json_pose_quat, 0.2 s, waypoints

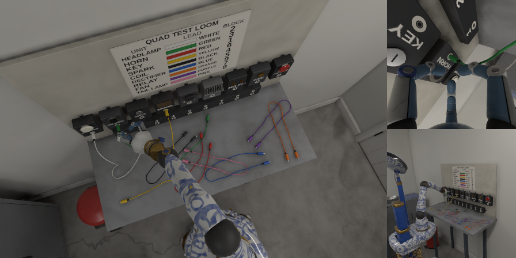R 653 277 218, 72 53 -44, -65 74 -18, 27, tips 0 -21 132, 19 11 132, -19 11 132. Base. Camera 258 121 1225, 30 -10 -95, -31 -95 0
{"arm": {"position": [0.653, 0.277, 0.218], "rotation": [0.516, -0.343, 0.777, 0.114], "gripper": 0.027, "thumb": [0.000, -0.021, 0.132], "index": [0.019, 0.011, 0.132], "middle": [-0.019, 0.011, 0.132]}, "base": [0.000, 0.000, 0.000]}

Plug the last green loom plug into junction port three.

{"arm": {"position": [0.656, 0.266, 0.234], "rotation": [0.511, -0.192, 0.823, 0.160], "index": [0.019, 0.011, 0.133], "middle": [-0.019, 0.011, 0.133]}}
